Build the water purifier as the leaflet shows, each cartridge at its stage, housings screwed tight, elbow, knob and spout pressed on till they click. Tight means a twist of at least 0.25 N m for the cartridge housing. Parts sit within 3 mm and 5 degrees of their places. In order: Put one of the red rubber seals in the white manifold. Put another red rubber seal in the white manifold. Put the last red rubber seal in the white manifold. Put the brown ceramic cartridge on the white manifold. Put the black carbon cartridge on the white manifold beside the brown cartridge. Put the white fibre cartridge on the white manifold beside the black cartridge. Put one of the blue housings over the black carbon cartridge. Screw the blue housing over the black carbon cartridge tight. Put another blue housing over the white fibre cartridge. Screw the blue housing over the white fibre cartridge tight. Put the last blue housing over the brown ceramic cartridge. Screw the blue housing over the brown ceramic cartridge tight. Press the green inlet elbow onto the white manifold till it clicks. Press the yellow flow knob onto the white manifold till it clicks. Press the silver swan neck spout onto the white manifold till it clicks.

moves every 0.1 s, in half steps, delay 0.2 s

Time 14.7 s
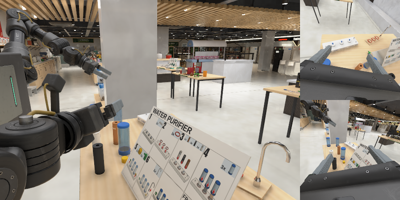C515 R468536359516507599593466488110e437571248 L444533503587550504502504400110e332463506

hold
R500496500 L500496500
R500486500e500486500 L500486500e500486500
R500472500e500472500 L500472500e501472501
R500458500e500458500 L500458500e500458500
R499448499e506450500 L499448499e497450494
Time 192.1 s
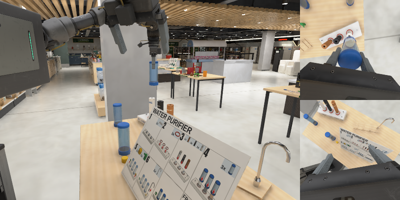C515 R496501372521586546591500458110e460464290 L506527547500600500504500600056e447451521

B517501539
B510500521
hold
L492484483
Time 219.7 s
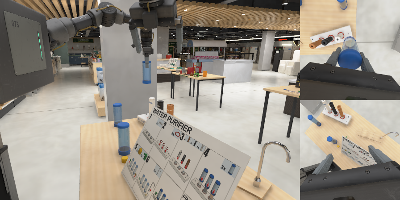C515 R506501389515586548595500470110e480463302 L495527564500600499491501600056e440450530

B493500484
B486500467
R493496493 L496494493 B481501455
R491496486 B482501455
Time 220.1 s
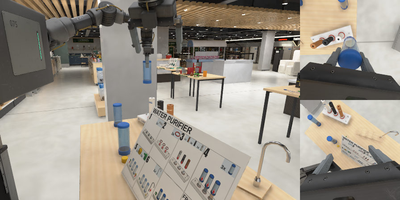C515 R506501387516587548595500468110e478463301 L497528562500600499493501600056e440450529

B487500468
hold
R509504515 L506508512
hold
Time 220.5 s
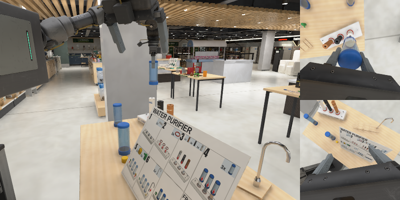C515 R495500369522586546590500457110e458464288 L506526543500600500505500600056e448450519

hold
hold
L493490489
hold
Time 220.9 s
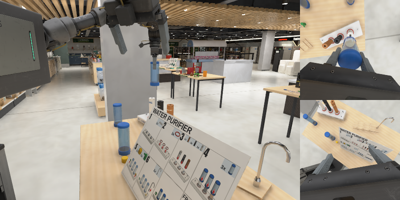C515 R496501372521587545591500457110e458464288 L508528546500600499505501600056e448450519

hold
hold
hold
hold
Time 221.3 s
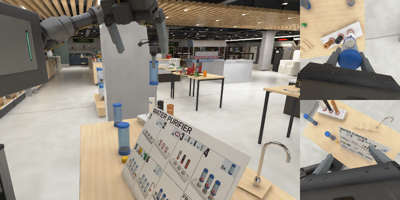C515 R495501370522586546590500457110e458464288 L507527544500600500505500600056e448450519

B504500510
B511500526
R503500502 L500500503 B518501542
B519501547
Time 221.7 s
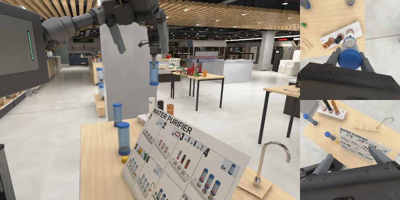C515 R496501371521586546591500458110e460464289 L506527546500600500504500600056e448450520

B515501538
B508500519
R490496490 L493490490
hold
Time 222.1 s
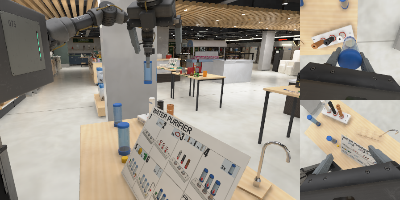C515 R507501389515587548595500469110e479464302 L496528563500600499492501600056e440450530

hold
hold
R506502509 L506508509
hold
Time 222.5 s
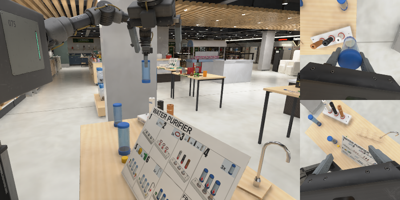C515 R505500388516586548595500470110e480464302 L494526562500600500491500600056e439450530

hold
hold
hold
hold
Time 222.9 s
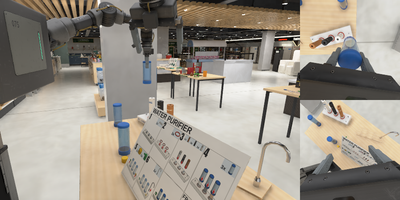C515 R507501390515587548595500470110e480464302 L495528564500600499492501600056e440450530

B498500495
B492500481
B485500464
R493496490 L497492492 B481501453
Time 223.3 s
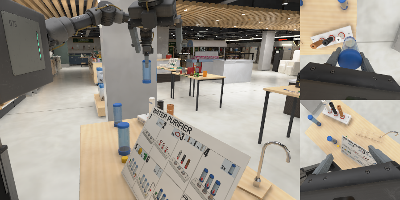C515 R506501388516586548595500469110e479463302 L495527562500600500492500600056e440450530

B483501457
B489500473
R505502504 L502502504
R509504517 L505512516
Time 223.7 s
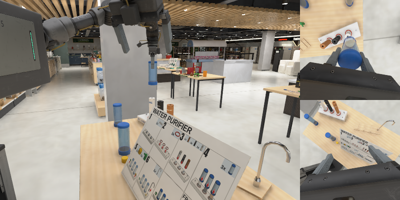C515 R496500372521586546591500459110e461463289 L506527546500600500503500600056e448450520

L503512515
L499502504
hold
hold
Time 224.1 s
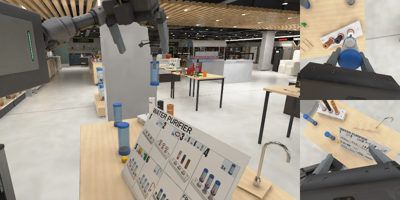C515 R496501371521587545590500457110e458464288 L508528545500600499505501600056e448450519

hold
hold
hold
hold
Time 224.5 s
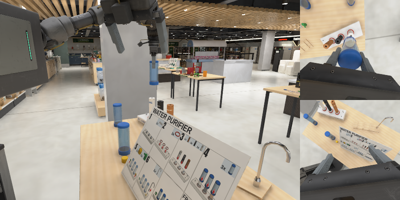C515 R495501369522586546590500457110e458463288 L506526544500600500505500600056e448450519

B501500502
B505500512
B512500529
L502502504 B518501544
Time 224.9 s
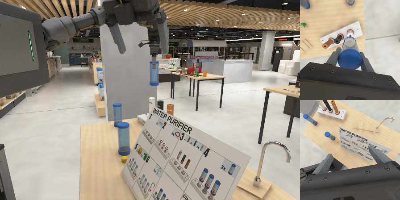C515 R496501371521586545591500458110e459463288 L507527545500600499504501600056e448450519

R508504512 B519501546
B514501535
R497498503
R490494487 L493488490
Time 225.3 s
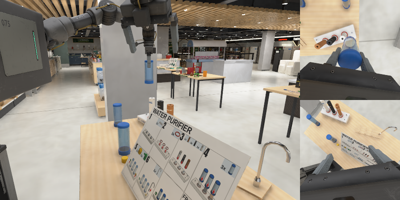C515 R504501385517586548594500467110e476464299 L497527559500600500494500600056e441450528

L492484483
hold
hold
hold
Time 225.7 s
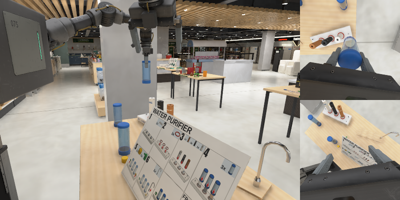C515 R506500389515586548595500470110e480463302 L494527563500600500491500600056e439450530

hold
hold
hold
hold
